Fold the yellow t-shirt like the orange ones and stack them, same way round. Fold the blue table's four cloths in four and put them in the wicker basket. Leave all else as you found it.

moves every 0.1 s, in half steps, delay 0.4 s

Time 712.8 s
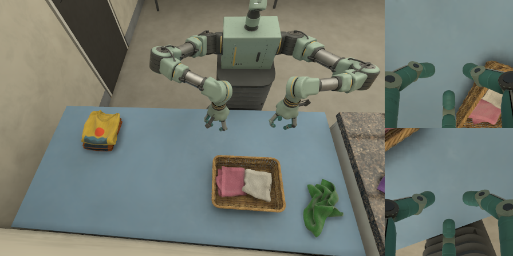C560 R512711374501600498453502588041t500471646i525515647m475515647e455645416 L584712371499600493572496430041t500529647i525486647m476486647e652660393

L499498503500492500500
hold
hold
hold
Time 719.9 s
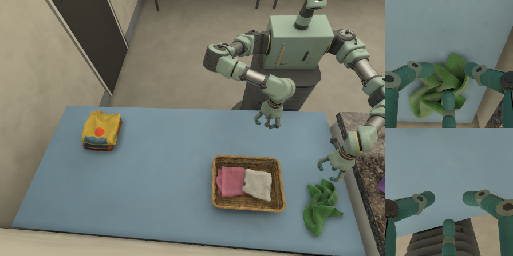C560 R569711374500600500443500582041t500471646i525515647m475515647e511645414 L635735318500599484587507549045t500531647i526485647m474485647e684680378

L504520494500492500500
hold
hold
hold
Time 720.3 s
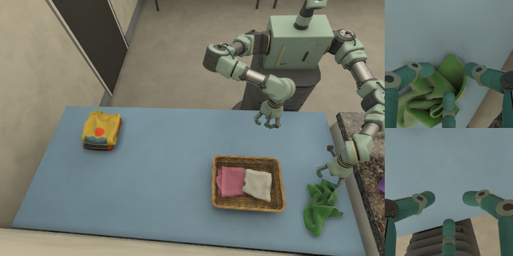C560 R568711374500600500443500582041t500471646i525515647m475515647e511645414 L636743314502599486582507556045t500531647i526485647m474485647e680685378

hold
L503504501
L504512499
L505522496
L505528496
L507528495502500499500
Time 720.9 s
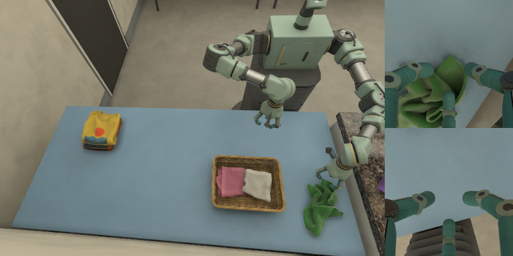C560 R569711374500600500443500582041t500471646i525515647m475515647e511645414 L636746313502599486580506559045t500531647i526485647m474485647e678687378

L506526498
L504516499
hold
hold
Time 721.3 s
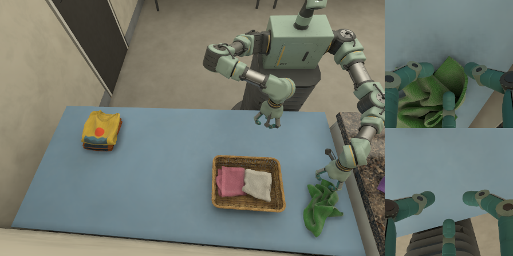C560 R568711374500600500443500582041t500471646i525515647m475515647e511645414 L637749312502599486580506559045t500531647i526485647m474485647e677689378

hold
hold
hold
hold
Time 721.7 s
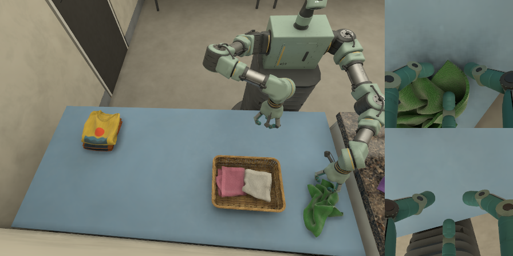C560 R568711374500600500443500582041t500471646i525515647m475515647e511645414 L637752311503599487580505559045t500531647i526485647m474485647e675690378

L503496503
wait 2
L501498504
L501502504
L501504504
L501506504
L501506504
L501506504
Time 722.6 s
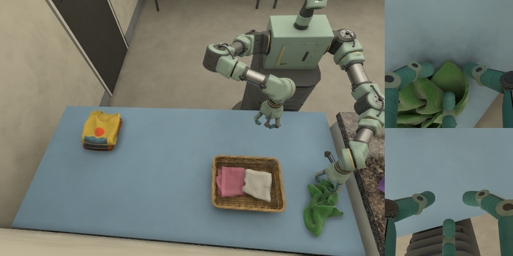C560 R568711374500600500443500582041t500471646i525515647m475515647e511645414 L638752311503599487580506559045t500531647i526485647m474485647e676690378

L501508504
L501508504i501500500
L501508504
hold
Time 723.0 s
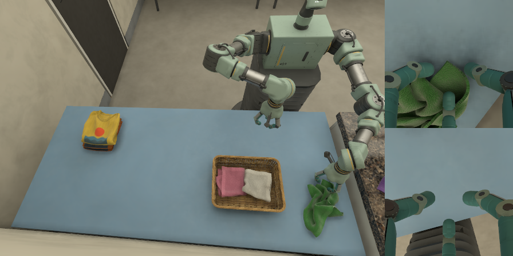C560 R568711374500600500443500582041t500471646i525515647m475515647e511645414 L638753311503599487580506559045t500531647i526485647m474485647e675691378

L501508504
hold
hold
Lt500495500i497502501m505503500
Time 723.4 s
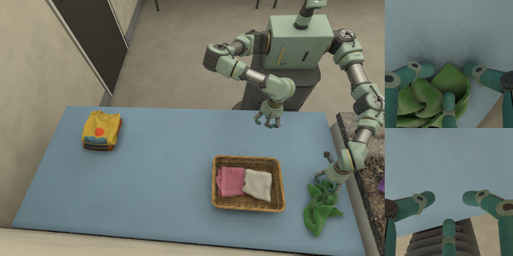C560 R568711374500600500443500582041t500471646i525515647m475515647e511645414 L637754311502599487580506559045t500531647i526485646m474485647e675691378

hold
L503506503m505503500
L505504502500498500500t500495500i497502500m505503499
Li497502500m505503499
Lt500496500i497502500m505503500
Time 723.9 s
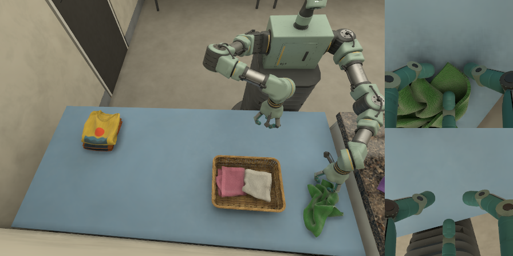C560 R568711374500600500443500582041t500471646i525515647m475515647e511645414 L637754311502599487580506559041t500529646i525485646m476486647e675691378

L503504503t500496500i497502500m504502500
Lt500496500i497502500m504502500
Lt500496501i497502501m505503500
L501504504t500496501i497502501
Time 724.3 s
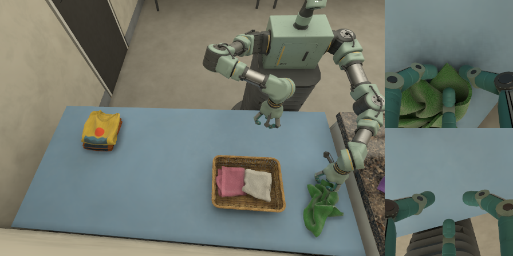C560 R568711374500600500443500582041t500471646i525515647m475515647e511645414 L637754311502599488580506560030t500523646i521487646m481489646e675692378

Lt500496501i497502501m504503500
Lt500495500i496503500m505503500
Lt500494500i496503500m505503500
Lt500494500i495503500m505503500
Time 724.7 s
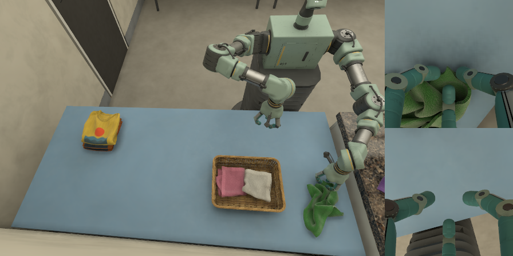C560 R569711374500600500443500582041t500471646i525515647m475515647e511645414 L637754311503599487580506560022t500519647i518489646m486491647e675692378

Lt500494500i496503500m506503499
Lt500494500i495503500m506504499
Lt500493500i495503500m502501499
Lt500495499i494503499
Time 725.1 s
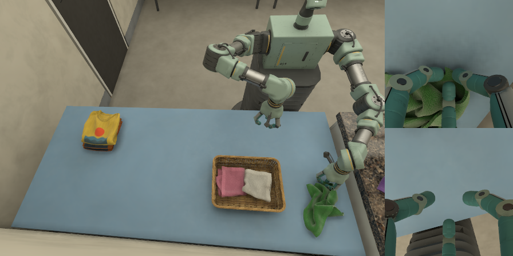C560 R568711374500600500443500582041t500471646i525515647m475515647e511645414 L637754311503599487580506560011t500513647i514492647m490494647e675692378

L501506504t500498498i493504499
L501504504i493505498
Lt500491496i491506495m509506495
Lt500478489i477513483m524514483
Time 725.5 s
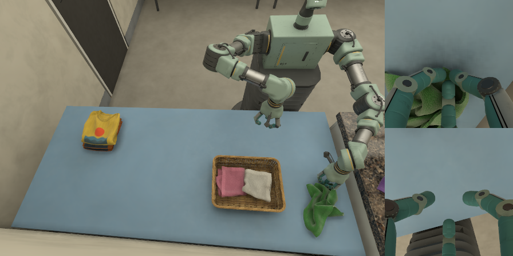C560 R569711374500600500443500582041t500471646i525515647m475515647e511645414 L637754311503599487580506560006t500509649i511494648m491494648e675691378

Lt500469479i467519468m536520468
L504504505t500468475i465520463m538523461
Li470520467
L501504504i471520469
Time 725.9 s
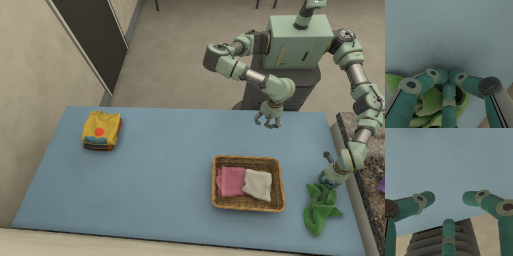C560 R568711374500600500443500582041t500471646i525515647m475515647e511645414 L637754311502599487580506560003t500508647i507496648m490494648e675691378

Lm537524462
L501506504
hold
hold
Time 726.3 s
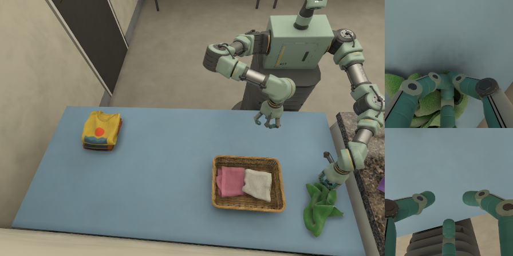C560 R569711374500600500443500582041t500471646i525515647m475515647e511645414 L637754311502599487580506560000t500505647i501496643m492493647e675692378

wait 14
L502504510
L503504518
L502504529502502499500
L502504540
L503504548503504501500
L503504554
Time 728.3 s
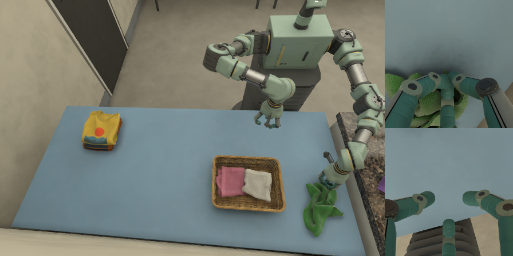C560 R568711374500600500443500582041t500471646i525515647m475515647e511645414 L637754311502599487580506560000t500505647i501496644m492493647e675692378

L503504559503504501500
L502504563504504500500
L504504567
L503506571504504500500
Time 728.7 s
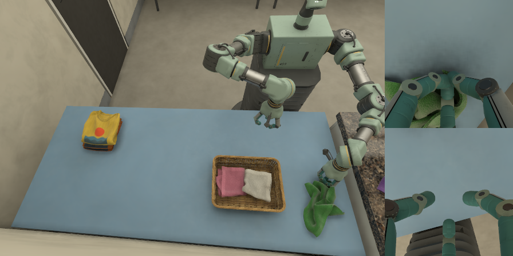C560 R568711374500600500443500582041t500471646i525515647m475515647e511645414 L637754316503599487580506559000t500505647i501496644m492493647e681692378

L502504574504504500500
L504504578
L504504580506504500500
L502504580
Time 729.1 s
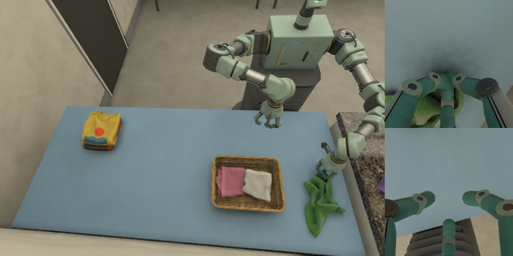C560 R568711374500600500443500582041t500471646i525515647m475515647e511645414 L638754325502599488582506558000t500505647i501496644m492493647e689693380

L502504580506504498500
L502504580504504499500
L502504580504506500500
L503504582
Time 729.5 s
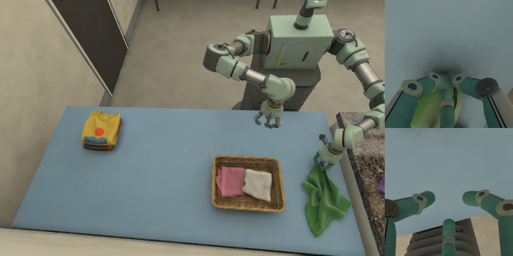C560 R569711374500600500443500582041t500471646i525515647m475515647e511645414 L638754336501599489583505556000t500505647i501496644m492493647e696694382

L502504580506504500500
L502504578506504500500
L502504574506504498500
L503504571504504499500
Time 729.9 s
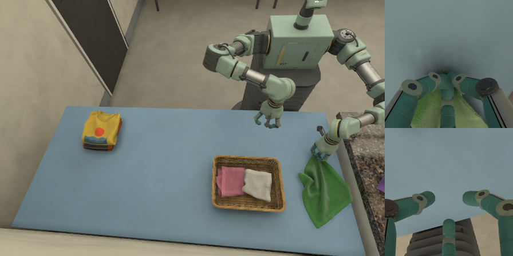C560 R569711374500600500443500582041t500471646i525515647m475515647e511645414 L638754347502599490584504554000t500505647i501496644m492493647e701694383

L503504570504504499500
L503504565504504500500
L504504561
L502504557504504500500
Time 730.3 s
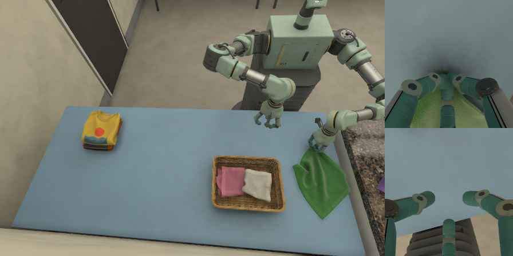C560 R569711374500600500443500582041t500471646i525515647m475515647e511645414 L639754359501600492585503552000t500505647i501496644m492493647e705695385

L502504551
L502504544
L502504533
L502504523
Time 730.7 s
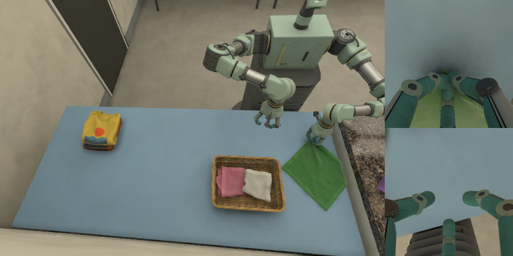C560 R569711374500600500443500582041t500471646i525515647m475515647e511645414 L639754369501600493586503551000t500505647i501496644m492493647e707696386

hold
hold
hold
B499500500
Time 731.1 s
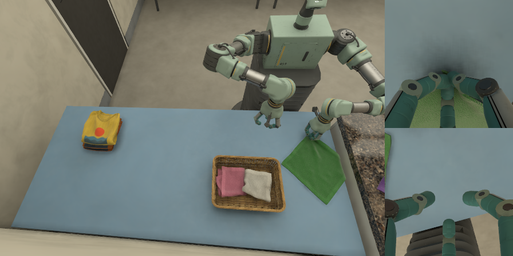C560 R569711374500600500443500582041t500471646i525515647m475515647e511645414 L639754375501600494587503549000t500505647i501496644m492493647e708697386

B491500500
B476500500
B459500500
B449500500
B447500500
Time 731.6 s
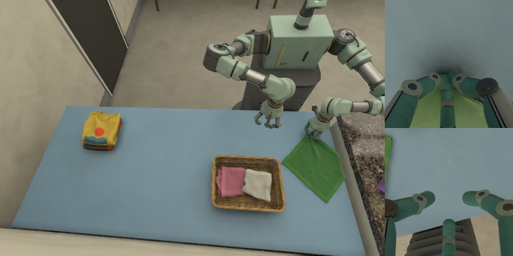C560 R569711374500600500443500582041t500471646i525515647m475515647e511645414 L639754376501600494587503550000t500505647i501496644m492493647e708697387

B454500500
B468500500
Lt500473481i476517476m532521470 B486500500
Lt500479486i482514484m526518479
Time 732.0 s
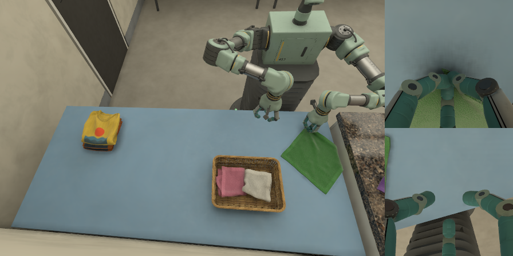C560 R570711387500600500443500582041t500471646i525515647m475515647e512645428 L640754390501600494587502550000t500505647i501496644m492493647e710697400

Lt500481488i484512487m524516482
Lt500478486i481514483m527518478
Lt500474483i477515479m530519475
Lt500472480i474517475m532521470
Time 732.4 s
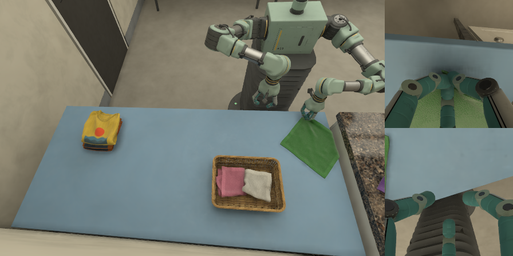C560 R571710402500600499443501582041t500471646i525515647m475515647e514645441 L642754405501600494587502549000t500505647i501496644m492493647e711698414

Lt500469477i471519470m535523465
Lt500468475i470520468m536524463
hold
Li471519469
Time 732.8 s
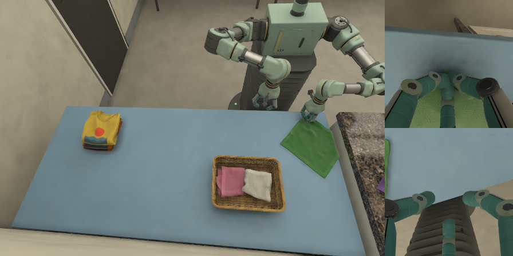C560 R571711400500600500443500582041t500471646i525515647m475515647e513645440 L641754403501600494587502550000t500506647i502497644m493493647e711697413

hold
Lm536523463
hold
R500498500 L499498503
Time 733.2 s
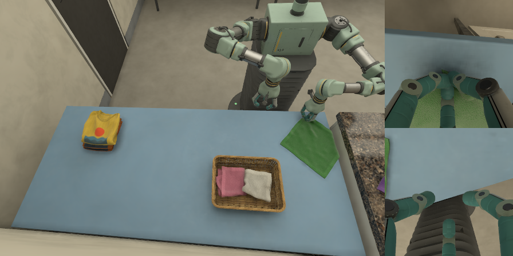C560 R571711401500600500443500582041t500471646i525515647m475515647e513645441 L641754403501600494587502549000t500506647i501497643m493493647e711697413

R498498490500496500500t500506498i492495497m508495497 L497498503503504501500
R496498478500494500500t500502500i499499500m502499500 L491498505506506500500
R496498465500490500500t500508498i489494496m511494496 L486498507511510500500
R495500457500488500500t500498501i502501501m498501501 L481498511513514500500
R494500451500486500500t500498501 L477498513515516501500
R495500446500484500500m494503502 L475498514515518501500
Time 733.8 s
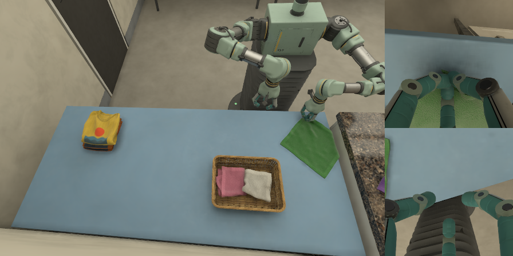C560 R571711400500600500442500582035t500474645i522513645m478513645e513645441 L641754403501600495587502549000t500506647i501497643m493493647e710697413

R496500444498482501500 L471498513518518502500
R500500442498480501500 L466500513518518502500
R502502442498480501500 L462500512515514501500
R503502445498480501500 L459500511511508500500
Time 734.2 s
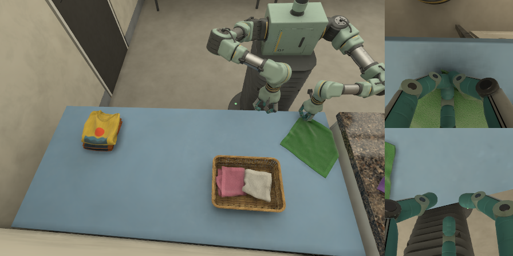C560 R570711393500600501437500578034t500474646i521512646m479512646e516645438 L638754405501600501590499543000t500506647i501497643m493494647e708697412

R504504449500482500500 L456500512
R508504454500484500500 L452500514506502500500
R512504457500488500500 L448500515506500500500
R517504459498492501500 L446500516506500500500
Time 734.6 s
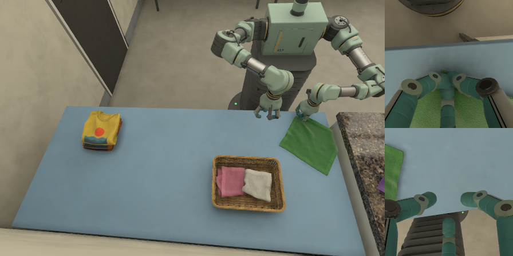C560 R570711383500600500429500570037t500473646i522513646m477513646e520646435 L633754406501599510594496534000t500506647i501497643m493494647e703697411

R519504461498494501500 L444500515506500500500
R524506461498494501500 L445500514
R528506462 L447500513504500500500
R532506465499494498500 L450500515
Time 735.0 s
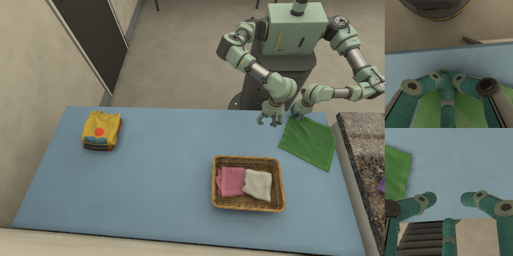C560 R571712375500600501423500564037t500473646i522513646m477513646e526647431 L626754408501599514594494534000t500506647i501497643m493494647e696698408

R533508468 L452500514502500499500
R535508474500496500500 L454500513
R535508478498496501500 L457500510
R536506482498496501500 L459500509
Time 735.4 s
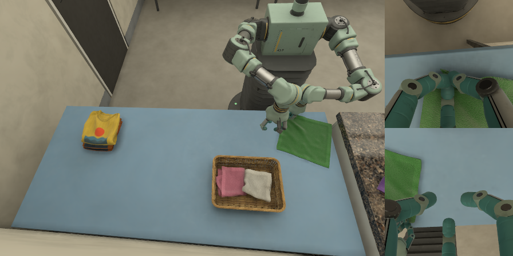C560 R574713369500600500422500562037t500473646i522513646m477513646e533649427 L618754410501599516594493533000t500506647i501497643m493494647e687699407

R533506485 L464500507
R532506488500496500500 L466500506
R529506491 L470500505
R524504495 L476500505
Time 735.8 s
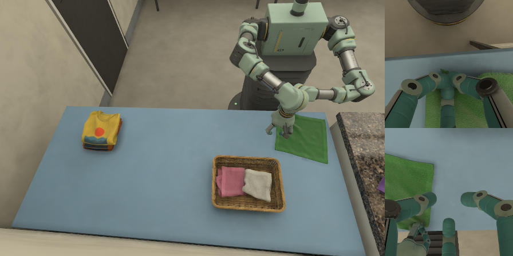C560 R580715364500600500420500560037t500473646i522513646m477513646e540651423 L610754411502598517594493533000t500506647i501497643m493494647e680699406

R516502498 L484500504
hold
hold
hold
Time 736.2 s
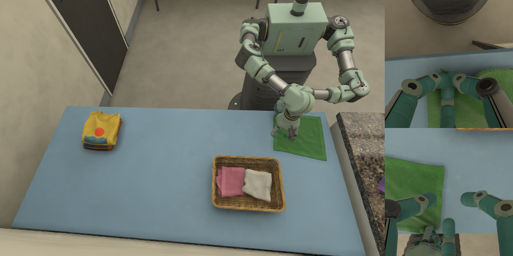C560 R585716362500600500419500558037t500473646i522513646m477513646e546653421 L605754412502598517594493533000t500506647i501497643m493494647e674699406

hold
L501496504t500474480i475516475m531520470
L501492504t500493492i493506492m513510488
L501488504498502501500t500514499i515494502m491497499
L501486504t500518500i521489503m484492500
L501482502t500521501m482490501
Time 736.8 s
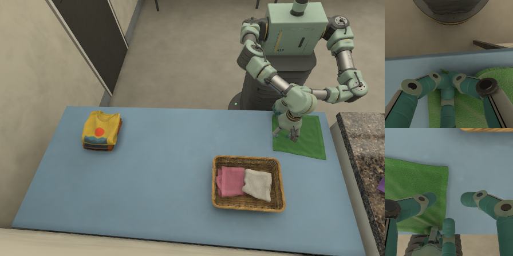C560 R586717361500600500419500558037t500473646i522513646m477513646e548653421 L603754412502599517594493533000t500506647i502497643m493494647e672699406

L501482502498502501500t500512501m488493502
L501480502498502501500t500504501i505497501m495498501
L501480504498504501500
L501478504t500499500m501500500
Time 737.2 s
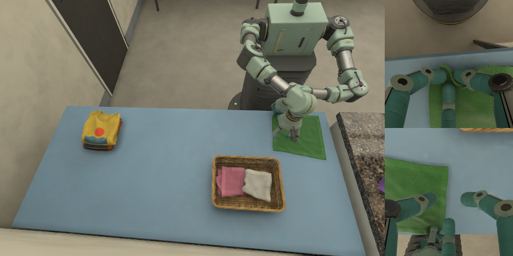C560 R586717361500600500419500558037t500473646i522513646m477513646e548653421 L603752412501599517594493533021t500520646i515491645m484491645e672699406

L503476503496504501500m501500500
L503476501496504501500
L503474501496508501500
L504474500496514501500
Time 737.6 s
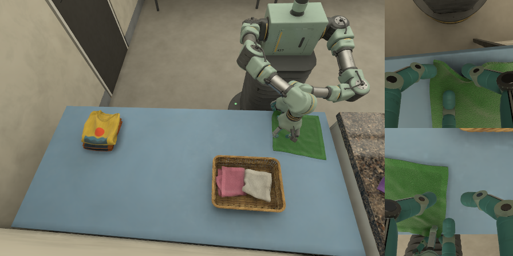C560 R586717361500600500419500558037t500473646i522513646m477513646e548653421 L603750412501599516595494532038t500527647i523487646m476486647e672697406

L506472500496522501500
R501498504 L512470498496530501500
L515468494495534504500
L521466492495536504500
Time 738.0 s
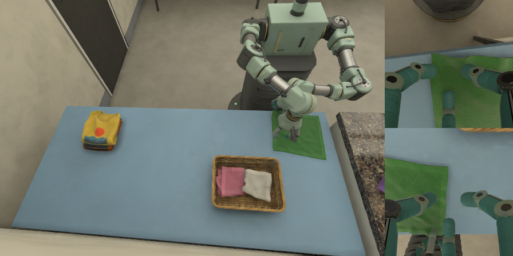C560 R586717361500600500419500558037t500473646i522513646m477513646e548653421 L604746412501599514596495529037t500527646i523487646m477486647e673694405

R503498501 L524464489495536504500
L529462487494536502500
R503500501499498498500 L532460484494538502500
L536460482494538502500
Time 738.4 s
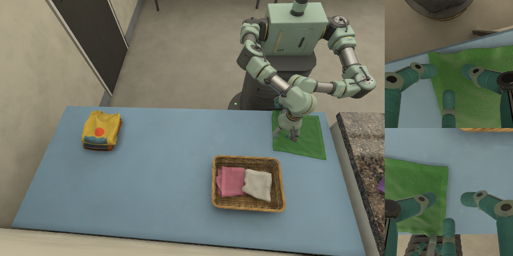C560 R586717361500600500419500558037t500473646i522513646m477513646e548653421 L605742411502599511599497514037t500527646i523487646m477486647e674690405

L537460480495540504500
R501498504498500501500 L539462479495540504500
R501498504 L542464476495540504500
L543466473494540502500
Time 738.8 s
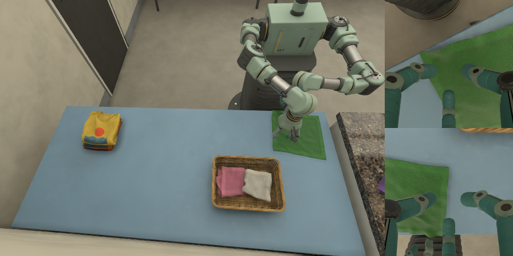C560 R586717361500600500418500558037t500473646i522513646m477513646e548654421 L610736409502600508600499493037t500527646i523487646m477486647e678683404

R501500502 L543470473494542502500
L541474472494542502500
R501500502 L540478474494542502500
R503500503 L537482473494544502500
